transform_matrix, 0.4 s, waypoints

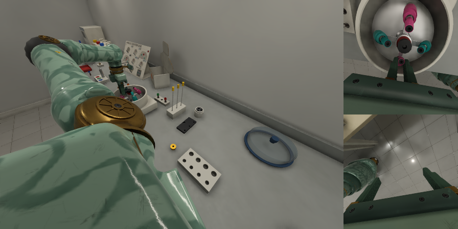R 198 -677 196, 0 0 -100, 0 -100 0, 110. L 106 751 149, -7 -5 -100, 28 -96 3, 15. Base. Head 65 43. Camera 122 75 527, 31 66 -68, 91 -42 0
right matrix: 1.000 0.001 -0.002 0.198 0.001 -1.000 -0.001 -0.677 -0.002 0.001 -1.000 0.196; gripper: 0.110
left matrix: 0.959 0.277 -0.067 0.106 0.274 -0.961 -0.048 0.751 -0.078 0.028 -0.997 0.149; gripper: 0.015
base: 0.000 0.000 0.000
head: 1.132 0.751

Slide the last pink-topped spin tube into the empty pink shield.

right matrix: 1.000 0.000 -0.003 0.198 0.000 -1.000 -0.001 -0.677 -0.003 0.001 -1.000 0.196
left matrix: 0.959 0.276 -0.067 0.106 0.273 -0.961 -0.049 0.751 -0.078 0.028 -0.997 0.149; gripper: 0.027
